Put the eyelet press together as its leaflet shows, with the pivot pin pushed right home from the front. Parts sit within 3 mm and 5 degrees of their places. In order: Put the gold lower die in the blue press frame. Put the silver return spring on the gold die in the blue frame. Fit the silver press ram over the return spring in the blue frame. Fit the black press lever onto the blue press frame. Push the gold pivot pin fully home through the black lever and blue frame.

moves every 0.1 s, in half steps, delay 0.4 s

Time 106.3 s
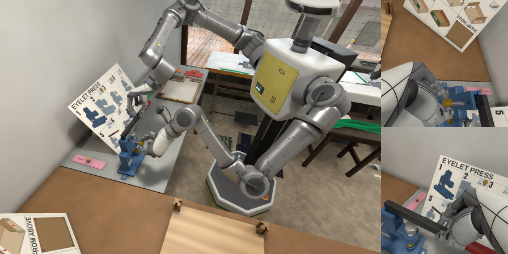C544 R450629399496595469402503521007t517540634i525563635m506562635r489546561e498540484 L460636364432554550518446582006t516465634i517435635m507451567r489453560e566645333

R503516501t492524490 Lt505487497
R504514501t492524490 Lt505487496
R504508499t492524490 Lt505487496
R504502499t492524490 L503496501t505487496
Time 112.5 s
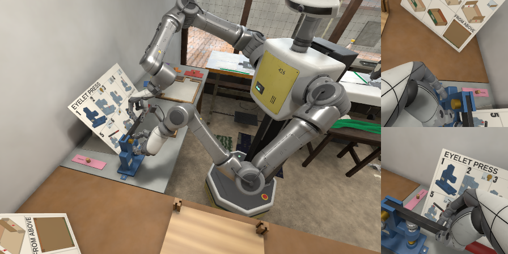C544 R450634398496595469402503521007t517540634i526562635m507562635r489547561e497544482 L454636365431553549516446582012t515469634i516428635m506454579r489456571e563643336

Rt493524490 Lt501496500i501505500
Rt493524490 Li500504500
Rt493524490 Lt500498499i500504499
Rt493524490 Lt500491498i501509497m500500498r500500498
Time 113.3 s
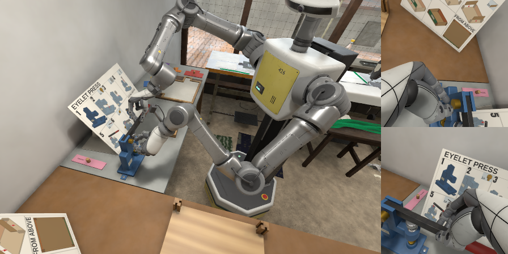C544 R450634398496595469402503521007t517540634i526562635m507562635r489547561e497543482 L454636365431553549516446582000t517460634i518441635m506453580r489456571e563643336

Rt493524490 Lt500499500i499500500m499500500r499500500
Rt493524490 Li500501500m500499499r500500499
Rt493524490 Lt500493498i501507498m500500497r500500497
Rt493524490 L499496503t500502501i500497501m500500502r500500502
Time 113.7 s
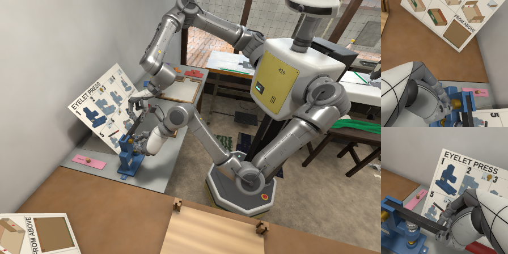C544 R450634398496595469402503521007t517540634i526562635m507562635r489547561e497543482 L454636365431553549516446582000t517458633i518443634m507453577r489456569e563643336

Rt493524490 L496496501i499496501m500500502r500500503
Rt493524490 L494498502m500500502
Rt493524490 L494498502m500500502
Rt493524490 L494496502
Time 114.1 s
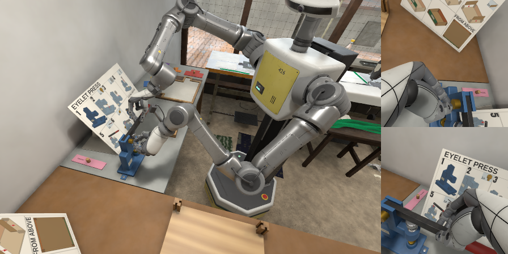C544 R450634398496595469402503521007t517540634i526562635m507562635r489546561e497543482 L454636365431553549516446582000t517457633i518444634m507453576r489456568e563643336

Rt494524490 L494496502m500500501
Rt494524490 L494496502
Rt494524490
Rt494524490 L503498501
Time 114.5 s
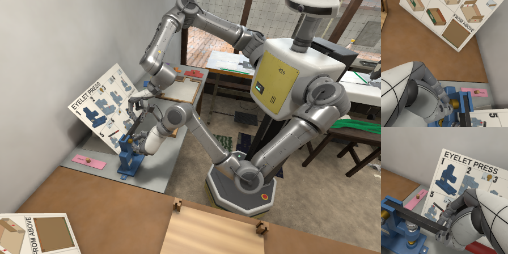C544 R450634398496595469402503521007t517540634i526562635m507562635r489547561e497543482 L452636365431553549516446582000t517459634i517440636m507453580r489456571e562643337

Rt494524490
Rt494524490
Rt494524490
Rt494524490
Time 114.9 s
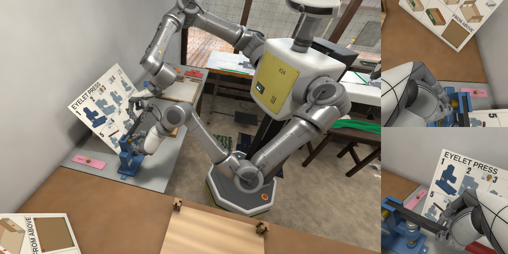C544 R450634398496595469402503521007t517540634i526562635m507562635r489546561e497544482 L452636365431553549516446583000t517459634i517440636m507453580r489456571e561642337

Rt494524490
R503498501t496513496i498494498m499495498 L508498499t499504500i499496500
Rt500501500i500499500m500499500 L524498496t499508500i499491500
R503490503t500499500i500501500m500501500 L541492489t498511500i499489500
R506476511 L560478483t498510500i499489500
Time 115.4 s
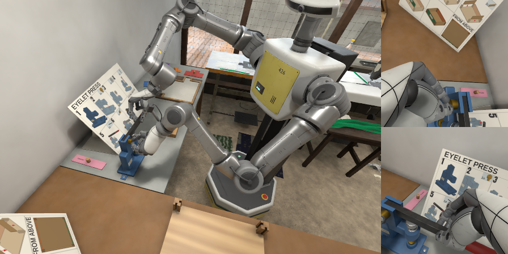C544 R450634398496595469402503521007t517540634i526562635m507562635r489547561e497544482 L452636365431553549516446582000t517459634i517440636m507453580r489456571e561642337

R509462520t500500499i500501499m500501499 L566464478t499507500
R510446533i500501500m500501500 L564454477
R511436543t499495500i500505500m500505500r500499503 L550454480e509492473
R514430555t499492500i500508500m500508500r500499505 L536464487e505490479
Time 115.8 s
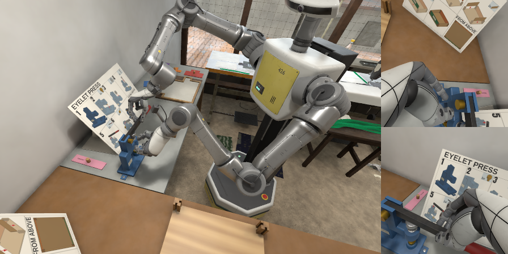C544 R450633399496595469402503521010t516537635i526564635m507564635r489547561e497542484 L459634363430553549516446583012t515470634i516429635m507453581r489456571e565645334

R515432558t499492500i500508500m500508500r500499506 L523476492
R514436555r500499506 L511488496
R512448545r500499505
R509462531t500499500i499500500r500499504
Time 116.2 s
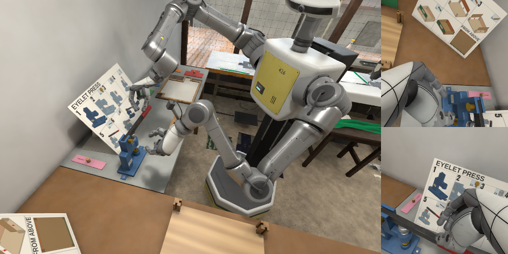C544 R452620407496595469402502521019t516534634i526568635m507568635r489546563e501535494 L470626359430553548516446583017t515473634i516426635m507453581r489456571e569645330

R507478519r500499502
Rm499500500
R503496501
hold
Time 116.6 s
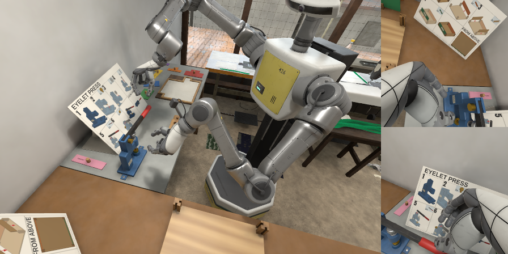C544 R454610416496595468402502521028t515529634i526573635m507573635r489544570e504530504 L471624358431553549516446582018t515473634i516426635m507453581r489456571e569644329

hold
hold
hold
hold
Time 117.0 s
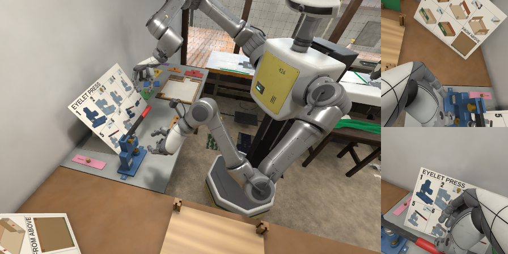C544 R454608418496595469402503521028t515529634i525573635m507573635r489544571e506529506 L471624358431553549516446582018t515473634i516426635m507453581r489456571e569644329

L503498501
hold
hold
hold
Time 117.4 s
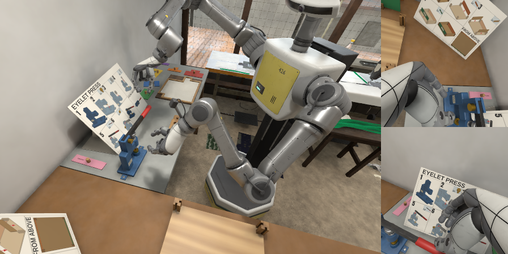C544 R454608418496595469402503521028t515529634i525573635m506573635r489544571e506529506 L471624358431553549516446582018t515473634i516426635m507453581r489456571e569644329

hold
hold
hold
hold
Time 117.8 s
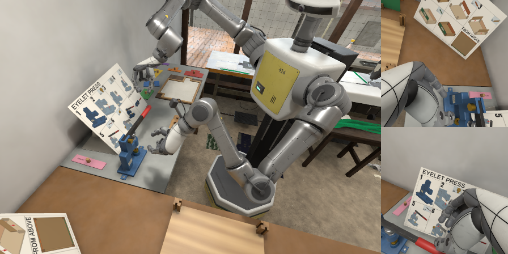C544 R454608418496595469402503521028t515529634i525573635m506573635r489544571e506529506 L471624358431553549516446582018t515473634i516426635m507453581r489456571e569644329

done
